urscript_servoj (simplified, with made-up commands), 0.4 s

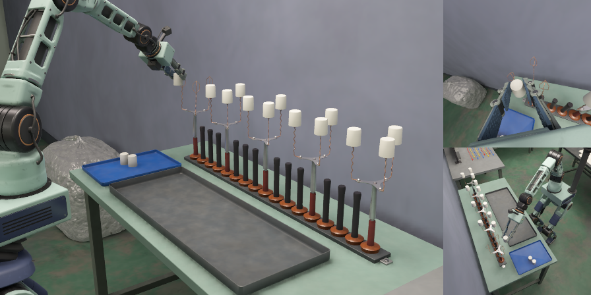R joints -24 33 -9 86 22 9 -18, 765 230 343, 77 23 -60, 29 -96 -1, 32. Torso joints 302. Base. Camera -505 -1156 696, 70 64 -32, 67 -74 -2
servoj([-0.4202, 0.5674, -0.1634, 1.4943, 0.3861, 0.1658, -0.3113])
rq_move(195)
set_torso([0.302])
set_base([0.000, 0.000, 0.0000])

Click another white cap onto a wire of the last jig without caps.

servoj([-0.3639, 0.7322, -0.2313, 1.0662, 0.3690, 0.4330, -0.2562])
rq_move(254)
